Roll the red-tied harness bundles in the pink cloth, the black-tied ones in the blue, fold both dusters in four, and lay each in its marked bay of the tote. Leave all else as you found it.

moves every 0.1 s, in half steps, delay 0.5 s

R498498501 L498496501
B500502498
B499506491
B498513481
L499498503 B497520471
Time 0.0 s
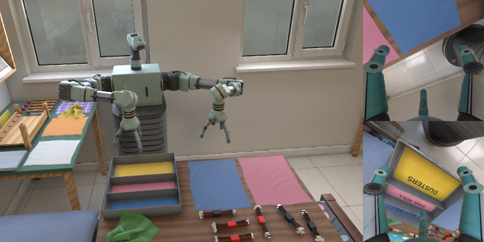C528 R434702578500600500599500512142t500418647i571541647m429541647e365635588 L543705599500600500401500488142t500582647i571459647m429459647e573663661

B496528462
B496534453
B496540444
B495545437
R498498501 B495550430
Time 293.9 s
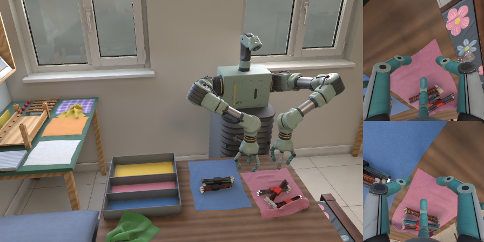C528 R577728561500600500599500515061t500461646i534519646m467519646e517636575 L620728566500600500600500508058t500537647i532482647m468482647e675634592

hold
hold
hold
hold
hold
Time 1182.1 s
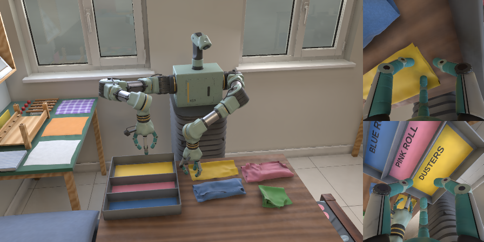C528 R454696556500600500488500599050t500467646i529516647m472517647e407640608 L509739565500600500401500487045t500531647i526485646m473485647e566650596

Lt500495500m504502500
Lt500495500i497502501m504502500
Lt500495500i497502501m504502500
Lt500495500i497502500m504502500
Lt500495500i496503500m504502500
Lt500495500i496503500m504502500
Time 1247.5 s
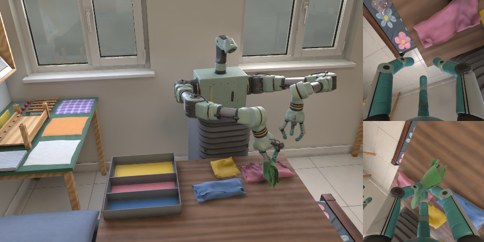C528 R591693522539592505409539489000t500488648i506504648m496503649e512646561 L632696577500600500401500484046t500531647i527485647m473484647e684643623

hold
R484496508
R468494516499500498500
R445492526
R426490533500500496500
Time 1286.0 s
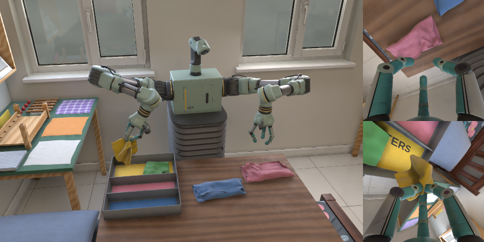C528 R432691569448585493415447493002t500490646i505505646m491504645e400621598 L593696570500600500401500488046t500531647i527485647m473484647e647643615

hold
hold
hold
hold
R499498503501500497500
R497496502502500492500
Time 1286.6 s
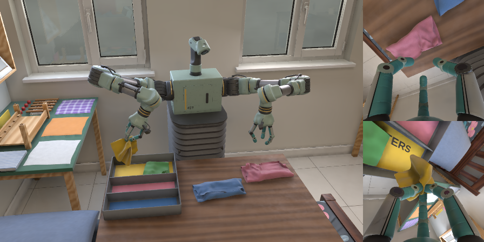C528 R432691569448585493415448493002t500490646i505505646m491504645e400621598 L593696570500600500401500488046t500531647i527485647m473484647e647643615

R493496500502500485500e467530519
R487498499502500473500
R481500500504500462500
R479504501504500455500
R478506500505500452500
R479508501506500451500
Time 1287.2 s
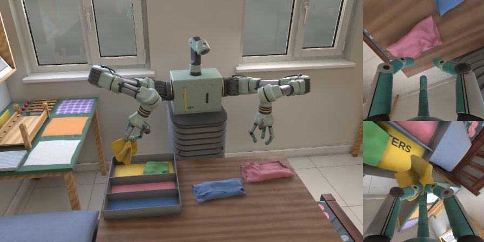C528 R432691569450586494414449493002t500490646i505505646m491504645e398622600 L594696570500600500401500488046t500531647i527485647m473484647e647643615

R480512499506500451500
R481516500506500454500
R483522499505500456500
R484534501504500462500
R484544501504500466500
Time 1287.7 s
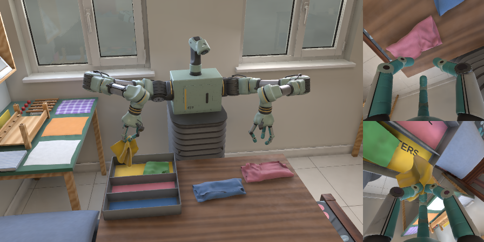C528 R429692568474596496404473492002t500490646i505505646m491504645e385635611 L593696570500600500401500488046t500531647i527485647m473484647e647643615

R487546501502500473500
R490540499501500480500
R494526502500500488500
hold
hold
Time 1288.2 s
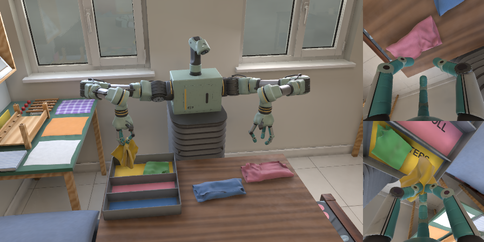C528 R426697568503600501400503492002t500490646i505505646m491504645e378649621 L593696570500600500401500488046t500531647i527485647m473484647e647643615

hold
hold
hold
hold
hold
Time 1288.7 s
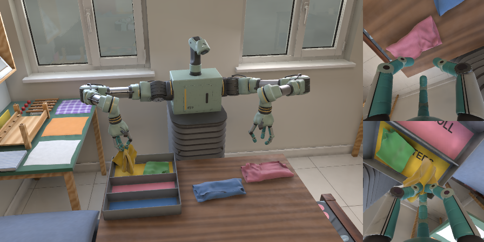C528 R425703568514599502401514492002t500490646i505505646m491504645e376654624 L593696570500600500401500488046t500531647i527485647m473484647e647643614

hold
hold
R501498502
R498504501
R496512500
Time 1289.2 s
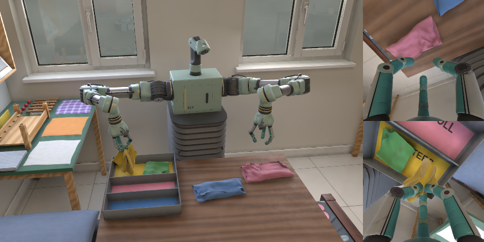C528 R425703568514599501401514492002t500490646i505505646m491504645e376654624 L593696570500600500401500488046t500531647i527485647m473484647e647643614

R493522500
R493528500
R496528500
R501524502
R511518502499500503500
R519514504500500504500
R528512503500500507500
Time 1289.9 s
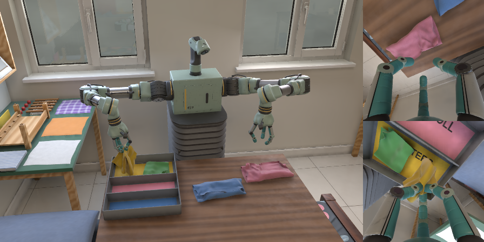C528 R424707567514599501401514492002t500490646i505505646m491504645e376655625 L593696570500600500401500488046t500531647i527485647m473484647e647643614

R534510504498500508500
R537510505498500508500
R535508506498500511500
R532508506497500514500
R532510506498500515500
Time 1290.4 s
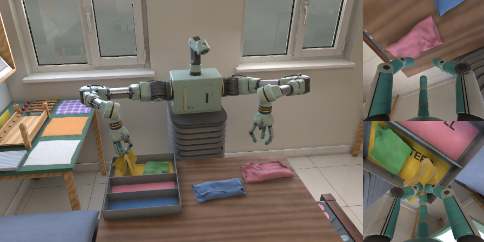C528 R426711567512599502401513492002t500490646i505505646m491504645e377655623 L593696570500600500401500488046t500531647i527485647m473484647e647643614

R532510506498500515500
R531510504498498515500
R527508504499500513500
R521504503498500511500
R514502503
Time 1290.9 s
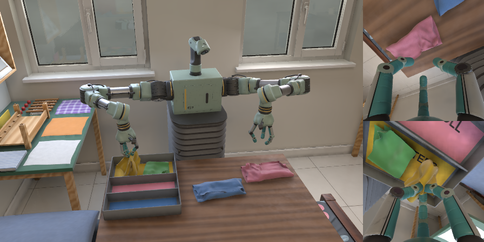C528 R433713568503600500400503492002t500490646i505505646m491504645e379651617 L593696570500600500401500488046t500531647i527485647m473484647e647643614

hold
hold
hold
hold
hold
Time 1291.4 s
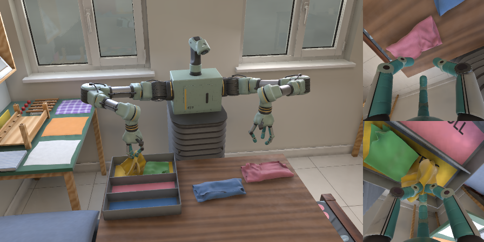C528 R437715568496600499400496492002t500490646i505505646m491504645e383647610 L593696570500600500401500488046t500531647i527485647m473484647e647643614

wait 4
R497488502501500497500
R491476501501500494500
R481458500502500492500
R472444501501498487500
R464434499501498487500
R460430500502496485500
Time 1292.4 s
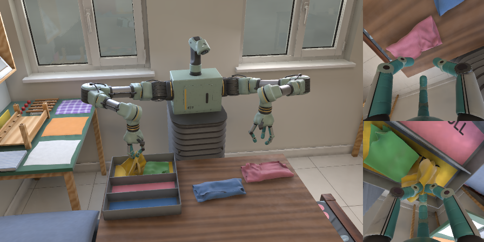C528 R437715568495600499400495492002t500490646i505505646m491504645e383647610 L593696570500600500401500488046t500531647i527485647m473484647e647643615

R452424500501492487500
R447420498501488490500
R441426497499484491500
R434440497500482493500
R421462496500480496500
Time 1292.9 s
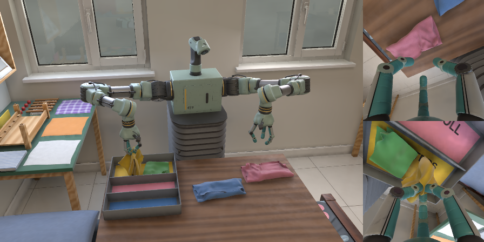C528 R432705568503600500400503491002t500490646i505505646m491504645e379649617 L593696570500600500401500488046t500531647i527485647m473484647e647643615

R406482494501480497500
R393494493500478500500
R385500491498478501500
R386502492498478501500
R395506491498478501500
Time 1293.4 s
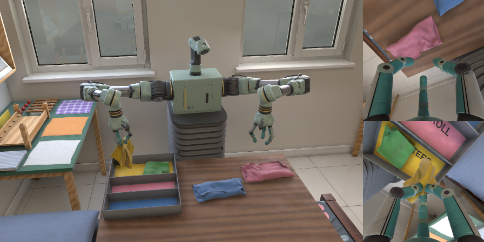C528 R420693567510600501402510481002t500490646i505505646m491504645e377651624 L593696570500600500401500488046t500531647i527485647m473484647e647643614

R411514495498482501500
R429526496
R446544497
R457558496
R470568498498498501500
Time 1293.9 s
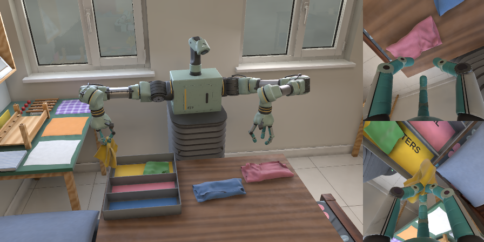C528 R401693565511599501405510469002t500490646i505505646m491504645e375657628 L593696570500600500401500488046t500531647i527485647m473484647e647643614

R481568500
R491566501
R498562501
R502560503
R505554504
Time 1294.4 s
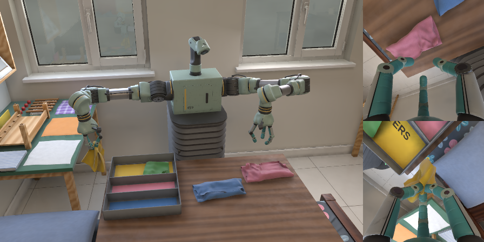C528 R388702563510599502408510463002t500490646i505505646m491504645e375660631 L593696570500600500401500488046t500531647i527485647m473484647e647643614

R505546504
R505536504
R504520502
R504508502
hold
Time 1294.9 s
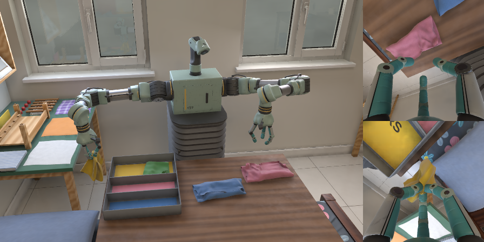C528 R386715563510599501408510462002t500490646i505505646m491504645e374664633 L593696570500600500401500488046t500531647i527485647m473484647e647643614

hold
hold
hold
hold
hold
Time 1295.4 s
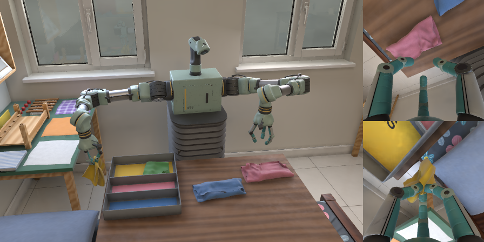C528 R387720563510599501408510462002t500490646i505505646m491504645e374664633 L593696570500600500401500488046t500531647i527485647m473484647e647643614

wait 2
R509496503
R518496505501500502500
R530498507499500503500
R540498507500502504500
R548500508
R549500506500502504500
R549500506
R549500506498500504500
R548500508498502504500
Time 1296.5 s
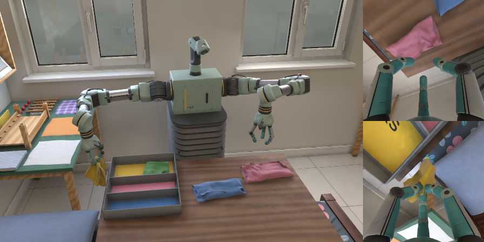C528 R390720564509600501408509463002t500490646i505505646m491504645e374664633 L593696570500600500401500488046t500531647i527485647m473484647e647643614

R548500508499502506500
R545500507498504508500
R545500507499506513500
R545500507496508517500
R544498505496508519500
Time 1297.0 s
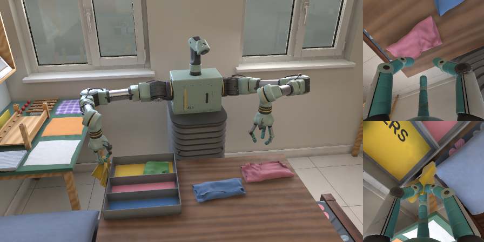C528 R400721565506600500407506464002t500490646i505505646m491504645e374663632 L593696570500600500401500488046t500531647i527485647m473484647e647643614

R542498506496508519500e508482461
R542500506496508519500e511482457
R542500506497508518500
R542500506497508518500
R539500506497510521500
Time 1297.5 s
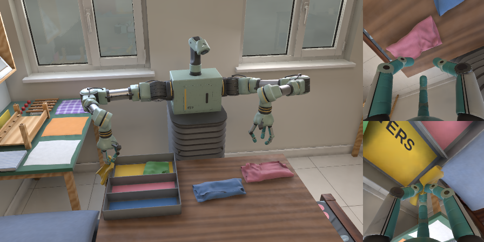C528 R409721566496600499405496468002t500490646i505505646m491504645e375660628 L593696570500600500401500488046t500531647i527485647m473484647e647643614

R537500505496510519500
R531500504496508517500
R524500504499506513500
R515498505
hold
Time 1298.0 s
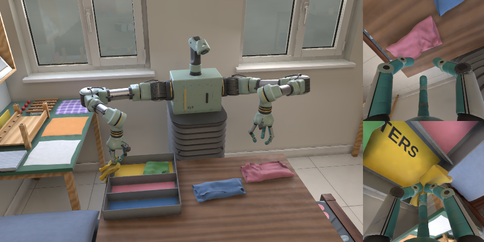C528 R416722566483598497405483474002t500490646i506505646m491504645e377657620 L593696570500600500401500488046t500531647i527485647m473484647e647643614

hold
hold
hold
hold
hold
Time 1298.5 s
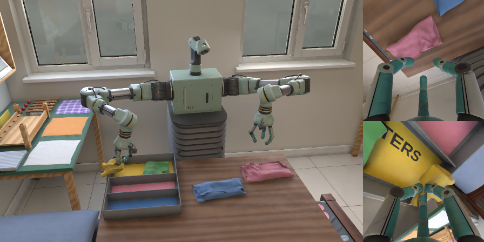C528 R420722567476597497406476477002t500490646i506505646m491504645e380654613 L593696570500600500401500488046t500531647i527485647m473484647e647643614

R500498500498500501500
R503498501
R508502502
R514506503499502503500
R522510505499504503500
R527512504498506504500
R532514506498506504500
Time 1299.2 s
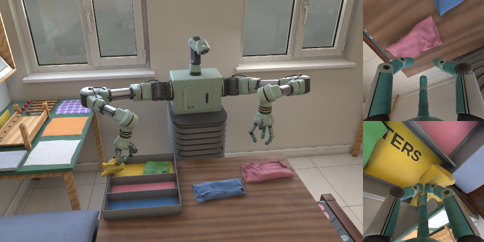C528 R420722567476597497406475477002t500490646i506505646m491504645e380654613 L593696570500600500401500488046t500531647i527485647m473484647e647643615

R534514504498506504500
R534514504498506504500
R532514506498506504500
R532514506497506502500
R532514506497506502500
